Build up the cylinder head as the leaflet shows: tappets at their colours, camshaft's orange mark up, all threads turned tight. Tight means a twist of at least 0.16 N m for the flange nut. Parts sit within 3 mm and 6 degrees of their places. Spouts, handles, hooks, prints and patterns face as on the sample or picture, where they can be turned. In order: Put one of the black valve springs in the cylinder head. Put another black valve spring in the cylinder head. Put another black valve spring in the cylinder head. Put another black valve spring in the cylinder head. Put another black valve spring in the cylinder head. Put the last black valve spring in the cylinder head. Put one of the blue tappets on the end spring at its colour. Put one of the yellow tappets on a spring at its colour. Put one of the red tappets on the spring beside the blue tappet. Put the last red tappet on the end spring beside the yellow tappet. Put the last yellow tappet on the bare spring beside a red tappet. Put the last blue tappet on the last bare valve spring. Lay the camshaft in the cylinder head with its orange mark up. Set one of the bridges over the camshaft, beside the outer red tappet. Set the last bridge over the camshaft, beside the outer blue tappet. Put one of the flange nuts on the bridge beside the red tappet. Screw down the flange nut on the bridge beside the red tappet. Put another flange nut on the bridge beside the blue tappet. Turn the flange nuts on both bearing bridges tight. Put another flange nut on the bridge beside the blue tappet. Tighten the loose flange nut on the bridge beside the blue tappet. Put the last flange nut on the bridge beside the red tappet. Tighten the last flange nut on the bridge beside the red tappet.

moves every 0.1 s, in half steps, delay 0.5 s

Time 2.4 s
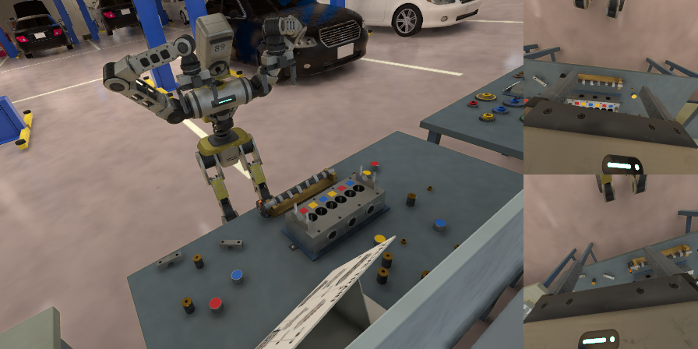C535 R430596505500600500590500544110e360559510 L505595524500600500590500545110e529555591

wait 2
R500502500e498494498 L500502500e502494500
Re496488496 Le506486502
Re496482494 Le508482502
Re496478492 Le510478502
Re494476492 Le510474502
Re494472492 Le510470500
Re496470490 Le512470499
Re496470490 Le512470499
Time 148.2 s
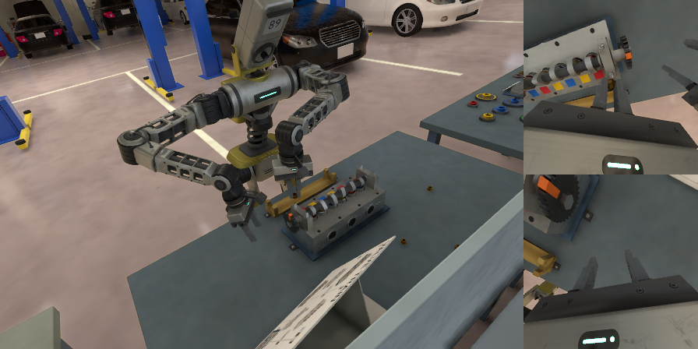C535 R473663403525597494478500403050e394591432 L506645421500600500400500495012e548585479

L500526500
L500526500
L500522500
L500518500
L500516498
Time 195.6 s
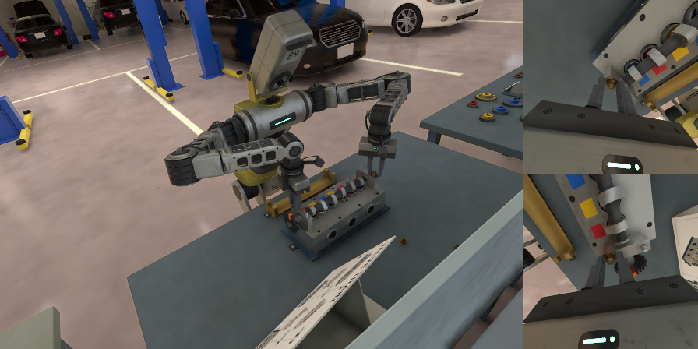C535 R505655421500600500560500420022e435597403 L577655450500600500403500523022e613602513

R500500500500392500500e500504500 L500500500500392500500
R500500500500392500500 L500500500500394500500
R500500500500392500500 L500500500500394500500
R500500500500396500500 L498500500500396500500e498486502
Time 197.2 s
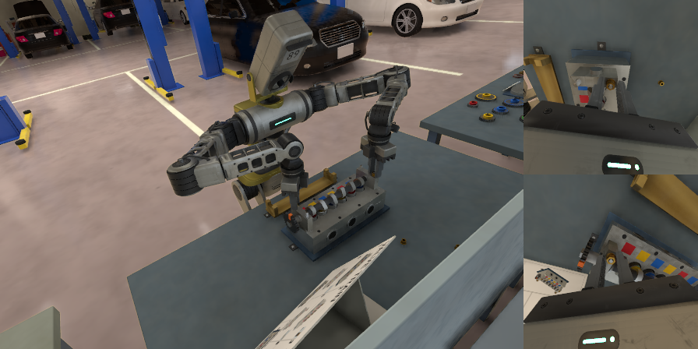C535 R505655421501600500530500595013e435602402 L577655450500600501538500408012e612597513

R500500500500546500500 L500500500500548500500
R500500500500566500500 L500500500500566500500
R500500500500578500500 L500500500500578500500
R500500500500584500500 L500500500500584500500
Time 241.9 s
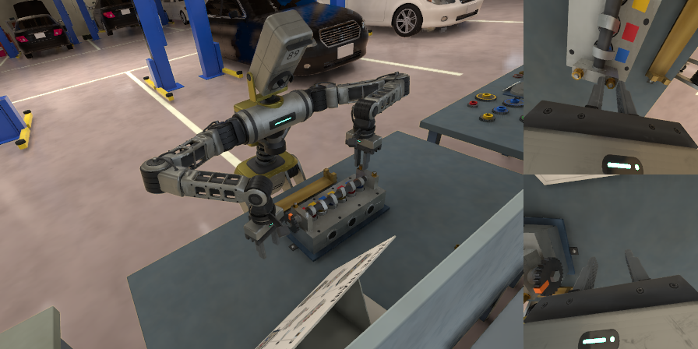C535 R482663386500600500433500425050e414603409 L569654462501600500425500567022e614604517

L500500500500392500500
L500500500500394500500
L500500500498394500500
L500500500498392500500e498486504
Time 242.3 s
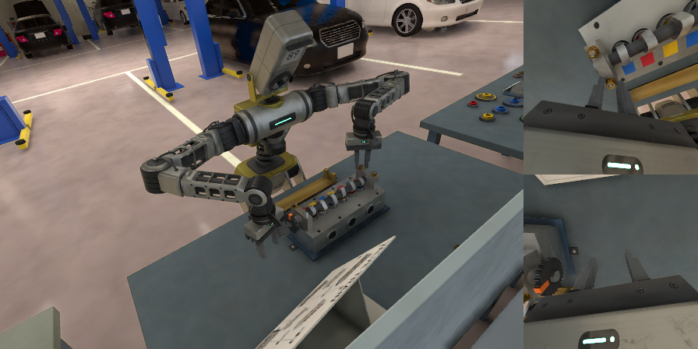C535 R482663386500600500433500425050e414603409 L569654462501600500400501492022e614602518

L500500500500392500500
L500500500500396500500
L500500500500416500500
L500500500500440500500
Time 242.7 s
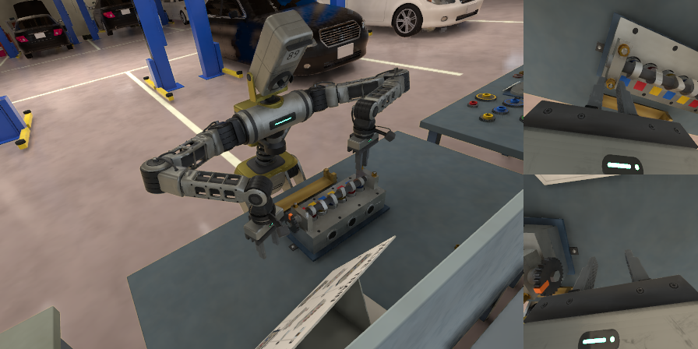C535 R482663386500600500433500425050e414603409 L569654462501600500444500417022e614601518

L500500500500466500500
L500500500500492500478
L500500500500522500500
L500500500500548500500
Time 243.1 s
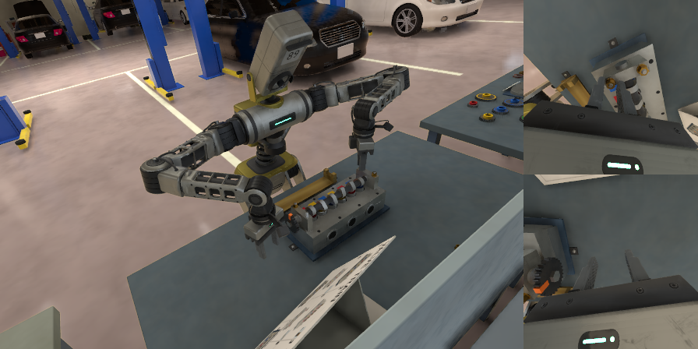C535 R482663386500600500433500425050e414603409 L569654462501600500505500400022e614599518

L500500500500574500500e500500500
L500500500500596500500
L500500500500606500500
L500500500502606500500
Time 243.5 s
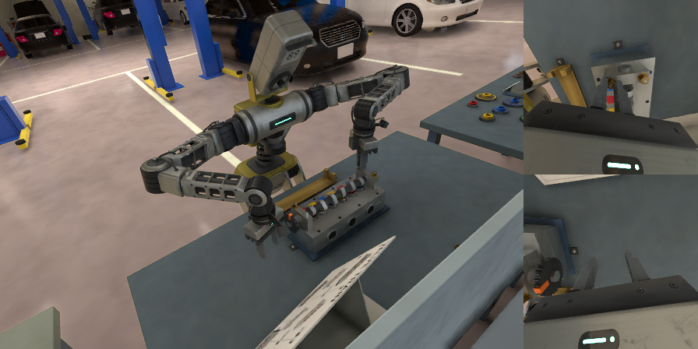C535 R482663386500600500433500425050e414603409 L569654462501600500513500401012e614599518

L500500500502606500500
L500500500500608500500
L500500500500608500500e500502500
L500500500500608500500
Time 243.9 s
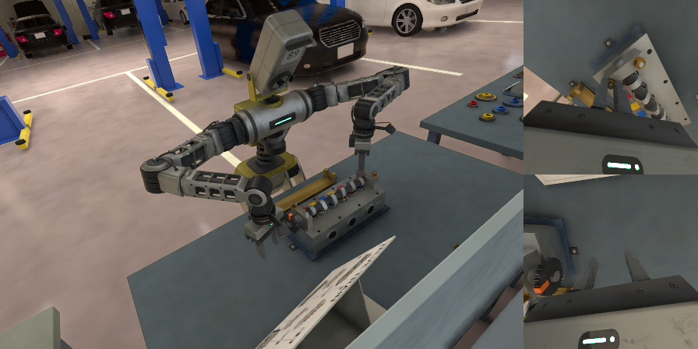C535 R482663386500600500433500425050e414603409 L569654462501600500449500414012e614600518

L500500500500606500500
L500500500502606500500
L500500500502608500500
L500500500500608500500e500502500
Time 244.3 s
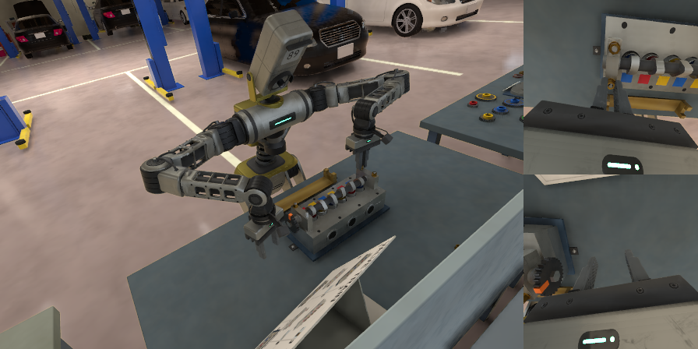C535 R482663386500600500433500425050e414603409 L569654462500600500403500477012e614602518

L500500500500608500500
L500500500500606500500
L500500500502606500500
L500500500502608500500
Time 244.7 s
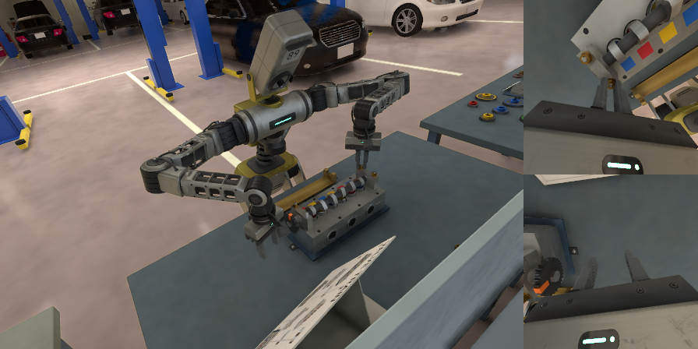C535 R482663386500600500433500425050e414603409 L569654462501600500416500554012e614604518

L500500500500608500500e500502500
L500500500500608500500
L500500500502608500500
L500500500502606500500
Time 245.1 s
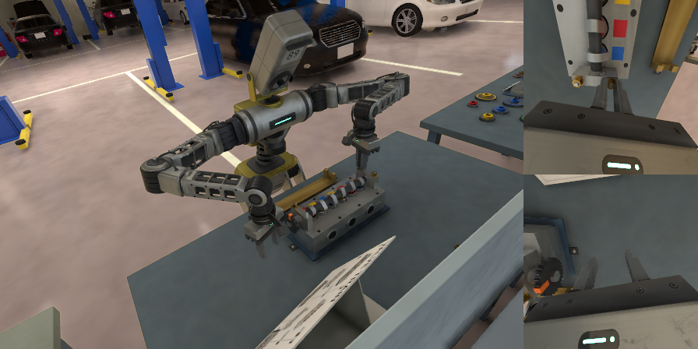C535 R482663386500600500433500425050e414603409 L569654462500600500490500600012e615605517

L500500500500606498500
L500500500500608498500e498502496
L500500500502608500500
L500500500502604500500
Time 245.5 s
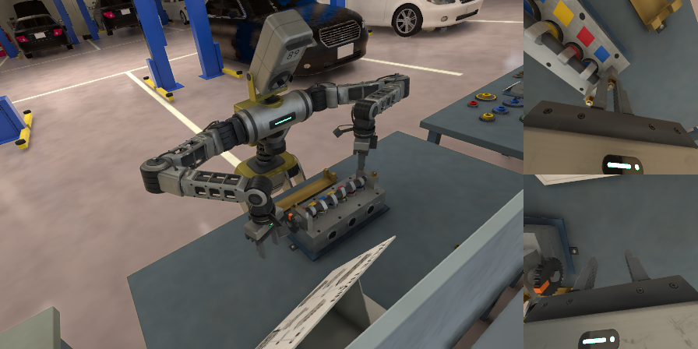C535 R482663386500600500433500425050e414603409 L569654462500600500565500576012e615607517

L500500500502584500500
L500500500500562500500
L500500500500534500500
hold
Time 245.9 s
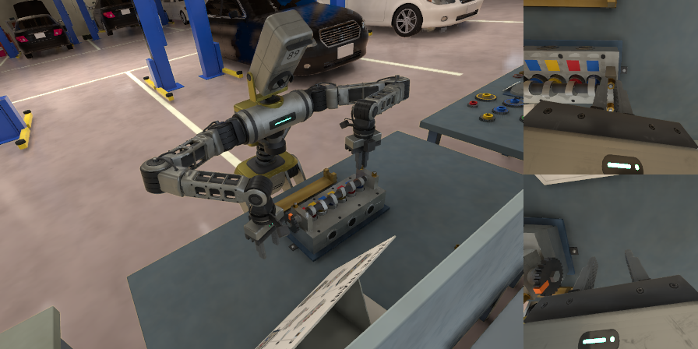C535 R482663386500600500433500425050e414603409 L569654462500600500599500515012e615608517

hold
L500500500500478500510
L500500500500452500500e500490502
L500500500500424500500
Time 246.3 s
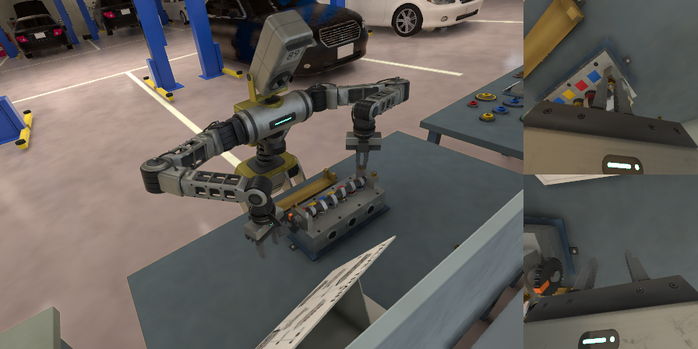C535 R482663386500600500433500425050e414603409 L569654462500600500595500468012e615609517

L500500500500404500500
L500500500500394500500
L500500500500392500500
L500500500500392500500e498486500
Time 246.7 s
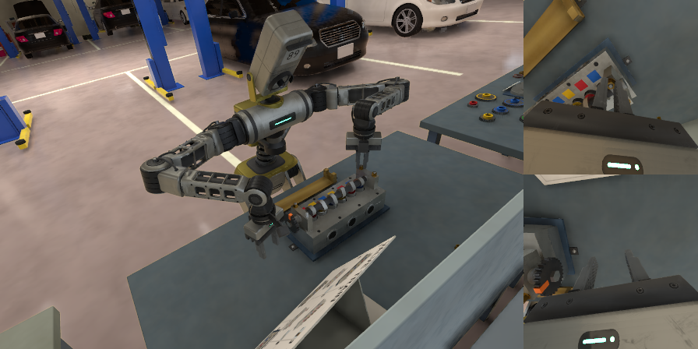C535 R482663386500600500433500425050e414603409 L569654462500600500599500484012e615609517

L500500500498394500500
L500500500498394498500
L500500500500392500500
L500500500500392500500
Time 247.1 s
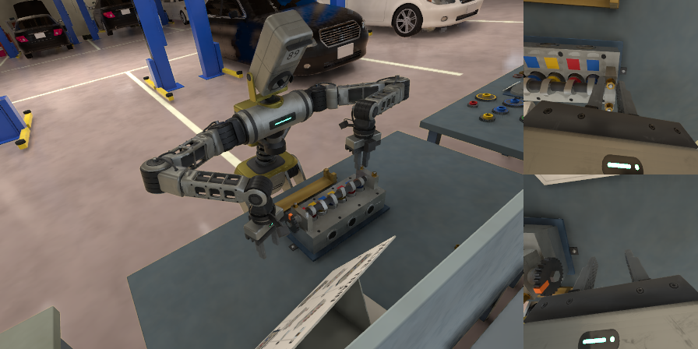C535 R482663386500600500433500425050e414603409 L569654462500600500582500557022e615608517

L500500500500392500500
L500500500498394500500e500490504
L500500500498394500500
L500500500500392500500
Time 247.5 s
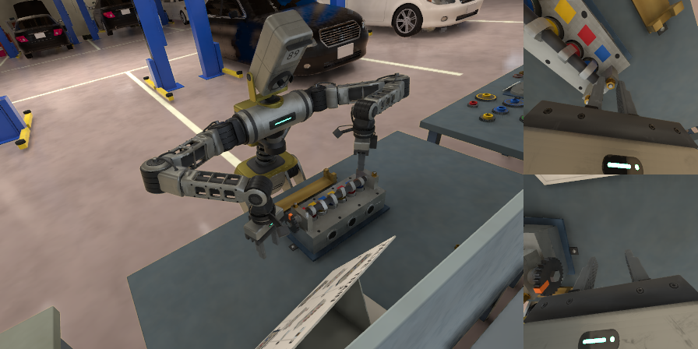C535 R482663386500600500433500425050e414603409 L569654462501600500516500599022e615606517

L500500500500392500500
L500500500498392500500e498488502
L500500500498394500500
L500500500498394500500
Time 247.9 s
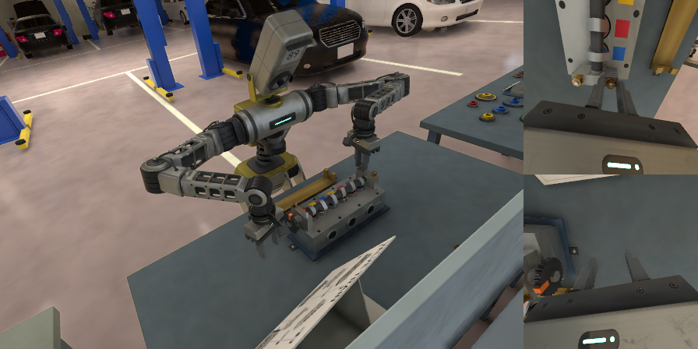C535 R482663386500600500433500425050e414603409 L569654462501600500440501580022e614604517

L500500500500392500500
L500500500500392500500e498488500
L500500500500392500500
L500500500498394500500
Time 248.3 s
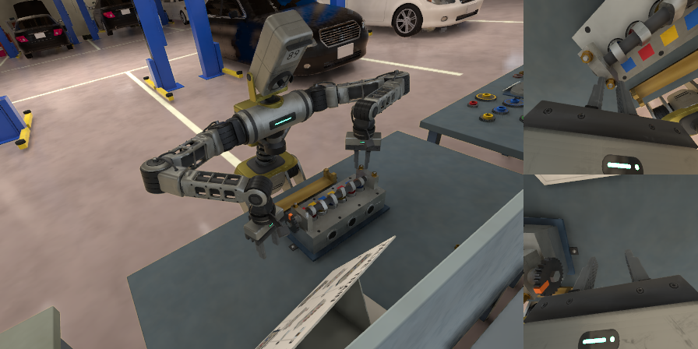C535 R482663386500600500433500425050e414603409 L569654462501600500400501502022e614603518

L500500500498394500500
L500500500500392500500
L500500500500396500500e496486498
L500500500500416500500
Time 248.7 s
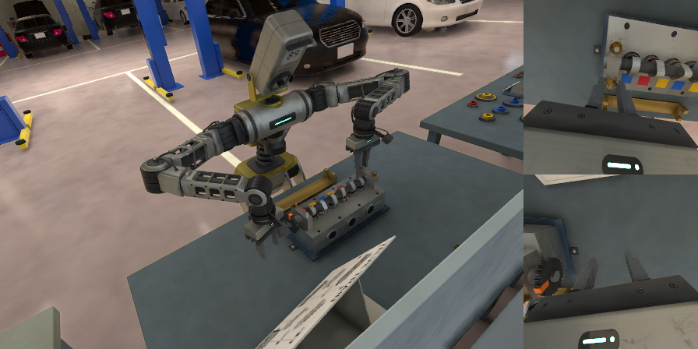C535 R482663386500600500433500425050e414603409 L569654462501600500423501437022e614601518

L500500500500440500500
L500500500500466500500
hold
hold
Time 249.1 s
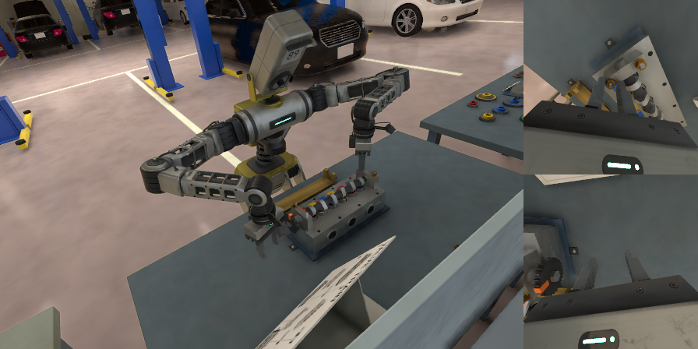C535 R482663386500600500433500425050e414603409 L569655462501600500491500400022e614599518

L500500500500502500478
hold
hold
hold
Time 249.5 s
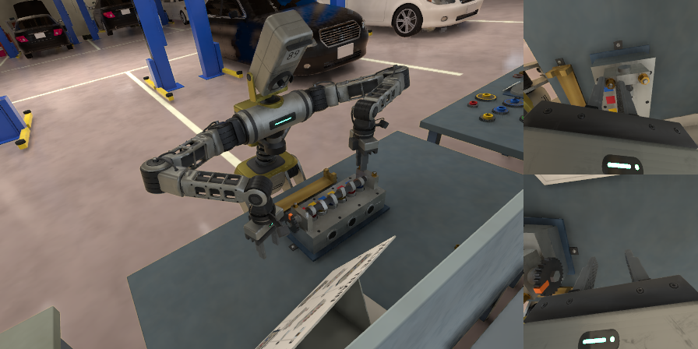C535 R482663386500600500433500425050e414603409 L569654462501600500520500402022e614598518

hold
hold
L500500500500522500500
L500500500500548500500
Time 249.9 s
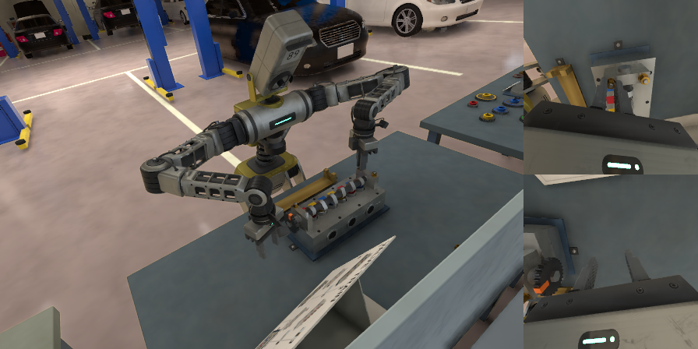C535 R482663386500600500433500425050e414603409 L569654462501600500519500402014e614598518

L500500500500574500500
L500500500500594500500
L500500500502604500500e500502498
L500500500502606500500
L500500500502606500500
L500500500502606500500
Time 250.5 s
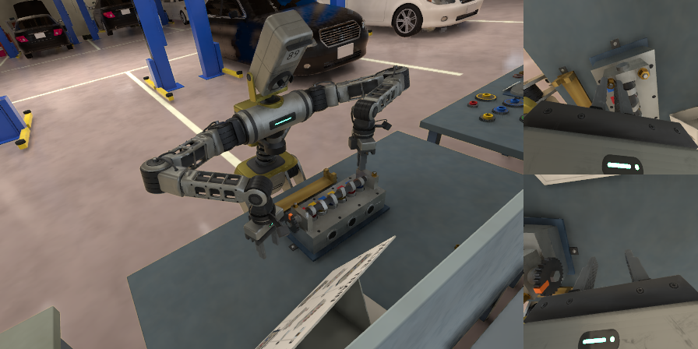C535 R482663386500600500433500425050e414603409 L569654462501600500487500401014e614600518

L500500500502608500500
L500500500502604500500
L500500500502590500500e500500498
L500500500500578500500
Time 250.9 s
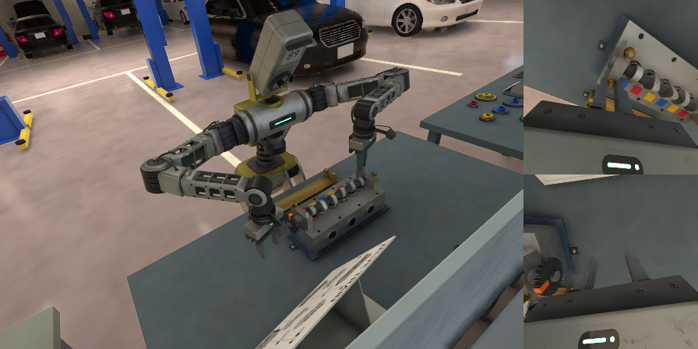C535 R482663386500600500433500425050e414603409 L569655462501600500420500440014e614601518

L500500500500572498500
L500500500500568498500
L500500500500568500500
L500500500500570500500
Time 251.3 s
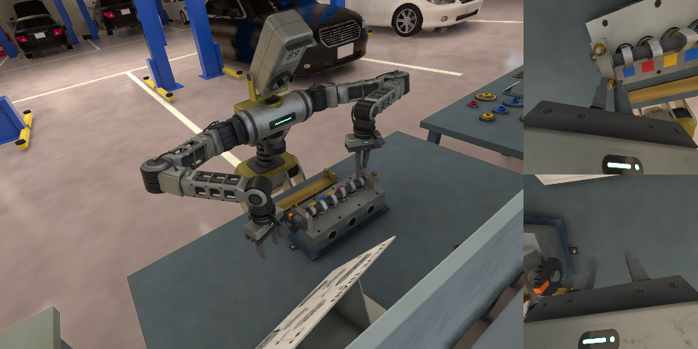C535 R482663386500600500433500425050e414603409 L569655462500600500401500510014e614603518

L500500500500570500500
L500500500500568500500
L500500500500568498500e500498500
L500500500500568498500
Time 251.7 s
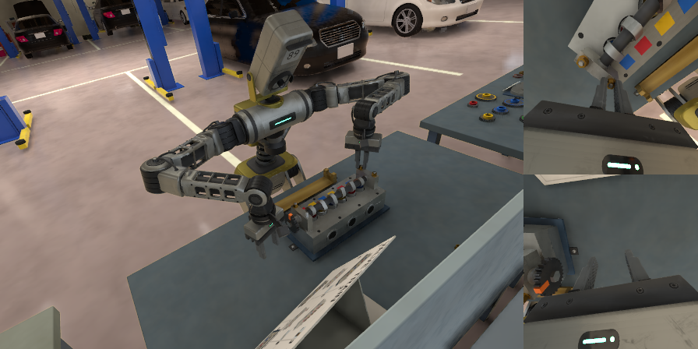C535 R482663386500600500433500425050e414603409 L569655462500600500419500559014e614604518

L500500500502570500500
L500500500502570500500
L500500500500568500500
L500500500500568500500
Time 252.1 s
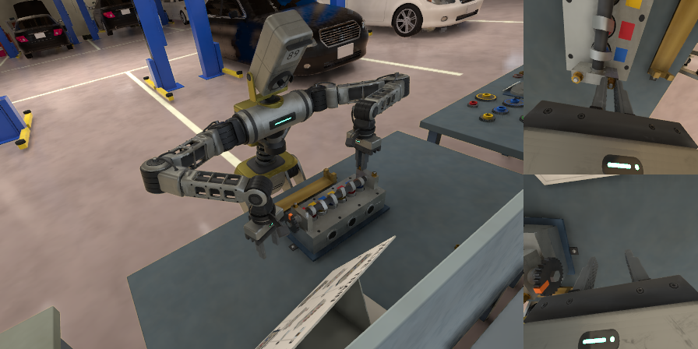C535 R482663386500600500433500425050e414603409 L569655462500600500459500591014e615605518

L500500500502568500500e500500498
L500500500502570500500
L500500500500570500500
L500500500502568500500
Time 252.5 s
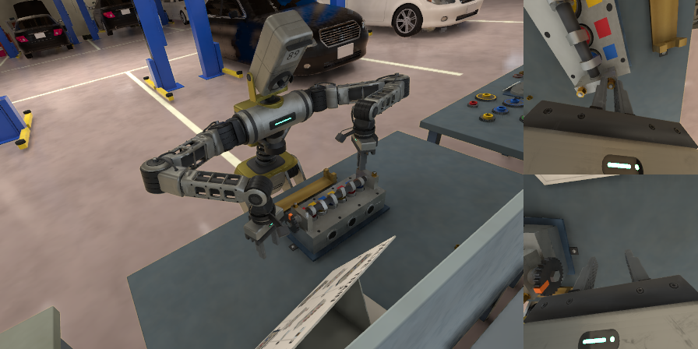C535 R482663386500600500433500425050e414603409 L569655462500600500510500599014e615606517

L500500500502568498500
L500500500500568498500
L500500500500570500500e498498498
L500500500502570500500
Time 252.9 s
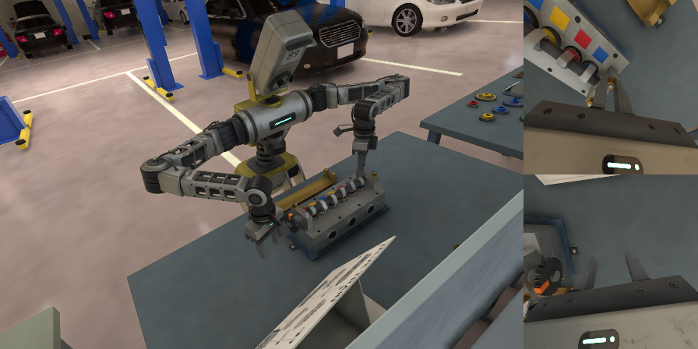C535 R482663386500600500433500425050e414603409 L569655462500600500559500581014e615607517

L500500500502570500500
L500500500500568500500
L500500500500570500500
L500500500500566500500
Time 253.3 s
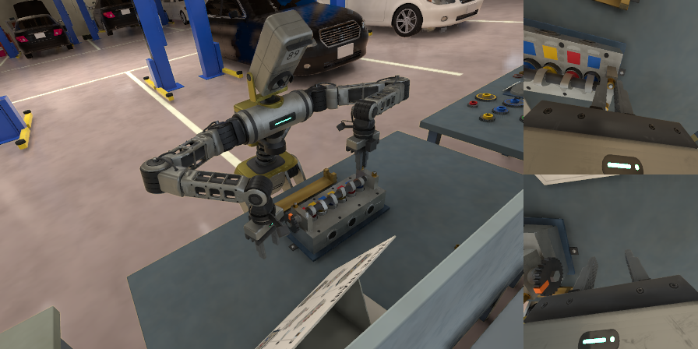C535 R482663386500600500433500425050e414603409 L569655462500600500594500535013e615608517

L500500500500492500500
L500500500500466500500
hold
hold
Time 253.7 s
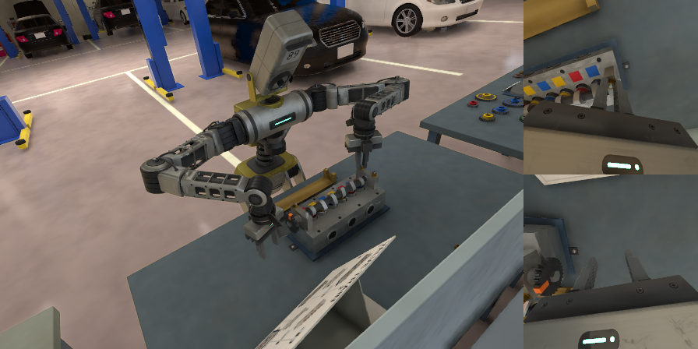C535 R482663386500600500433500425050e414603409 L569655462500600500600500492012e615609517

hold
L500500500500514500500
L500500500500530500500
L500500500500526500500
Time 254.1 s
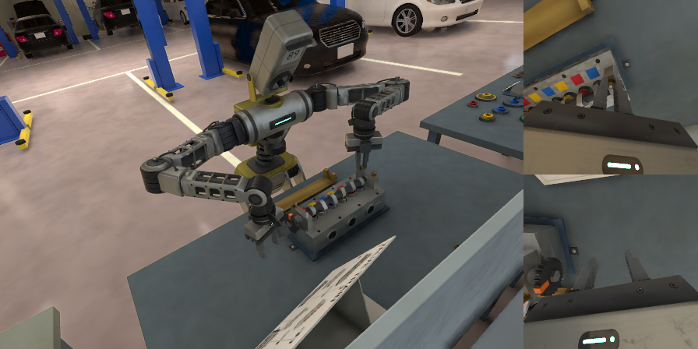C535 R482663386500600500433500425050e414603409 L569655462500600500600500494012e615609517

hold
hold
hold
hold
L500500500500504500510
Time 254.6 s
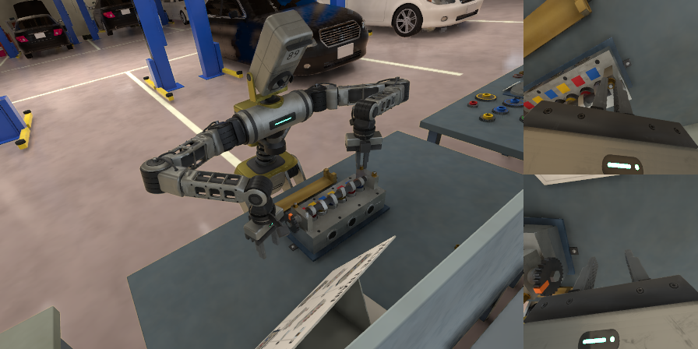C535 R482663386500600500433500425050e414603409 L569655462500600500599500484012e615610517

hold
hold
hold
L500492500
L500480500
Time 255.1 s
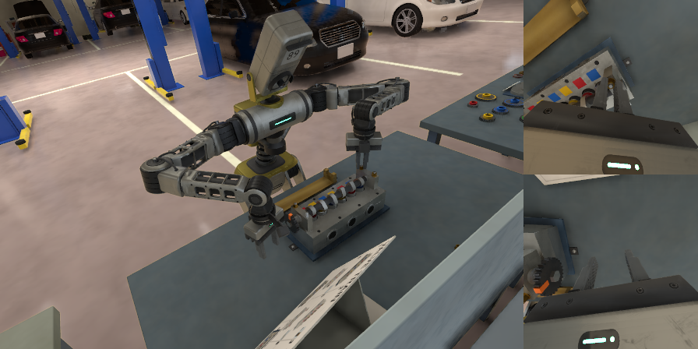C535 R482663386500600500433500425050e414603409 L569655462500600500598500482012e615610517

L500458500500498500500
L502434498500496500500e496464496
L506430494502490500509
L509446488504478498500
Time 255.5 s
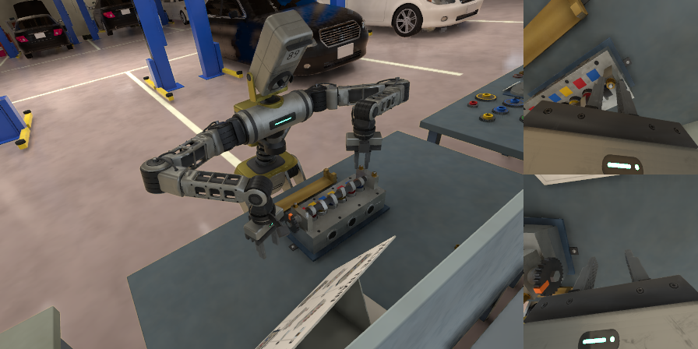C535 R482663386500600500433500425050e414603409 L569655462500600500598500480022e615609517

L515472483504470500500
L517494479504466500500
L517510479506464500500e496488492
L517516479506462500500e496482496
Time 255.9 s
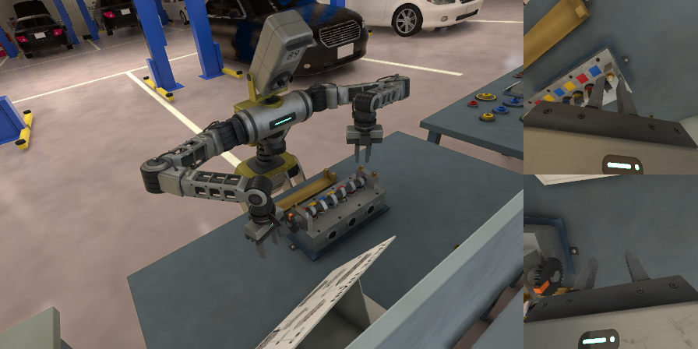C535 R482663386500600500433500425050e414603409 L569643462500600500598500483025e614603516

L517516479504462502500e496490494
L517514479504462502500
L519514479504464502500
L517516479504464502500
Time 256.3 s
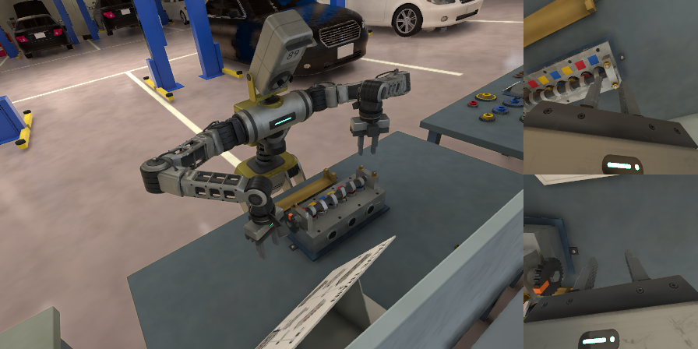C535 R482663386500600500433500425050e414603410 L572639458500600503600500505031e613600513

L517516479504462502500
L517514477504462502500
L517514477504464502500
L515516479504464502500
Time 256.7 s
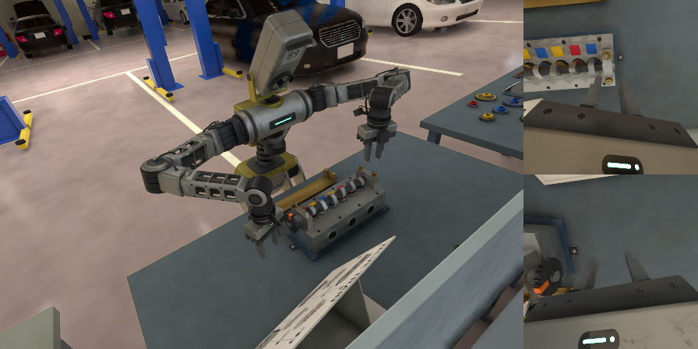C535 R482663386500600500433500425050e414603410 L576642453498600507594500534031e612600511

L515516479502462504500
L517514477502462504500
L517514477502464504500
L515514477502464504500
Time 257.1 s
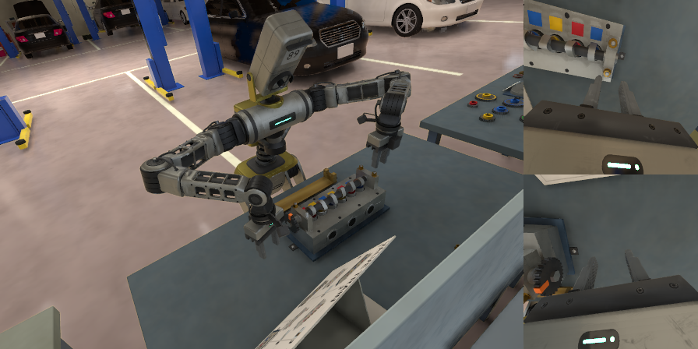C535 R482663386500600500433500425050e414603409 L580645449494599509581500559031e611601509

L515514477502464504500e498502494
L517514477502462504500e498502494
L517514477502462504500e498504494
L517516475500464504500
